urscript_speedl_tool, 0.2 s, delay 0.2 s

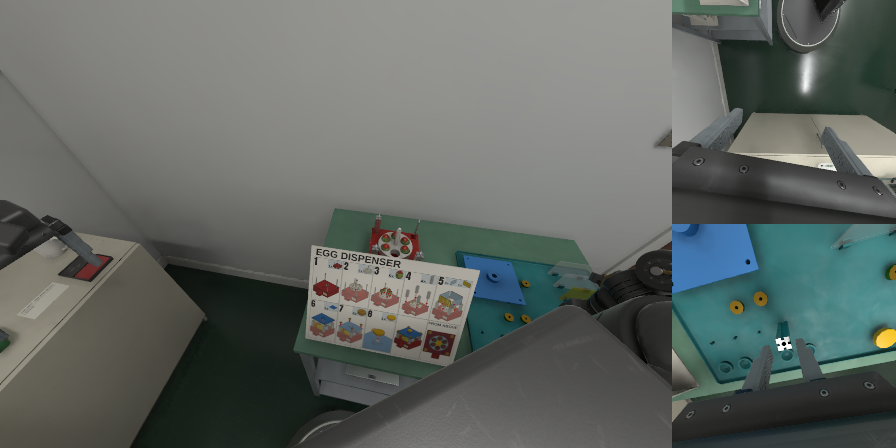R 606 661 239, 0 100 0, 98 0 -20, 34. L -403 314 166, 0 100 0, -39 0 -92, 110. Base. Camera 775, 0 73 69, 100 0 0

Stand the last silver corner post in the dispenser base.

speedl(in_tool([0.001, -0.001, 0.099, 0.00, 0.00, 0.00]), a=5) # right
rq_move(177) # right
speedl(in_tool([0.000, 0.000, 0.000, 0.00, 0.00, 0.00]), a=5) # left
rq_move(0) # left
set_base([0.000, 0.000, 0.00])
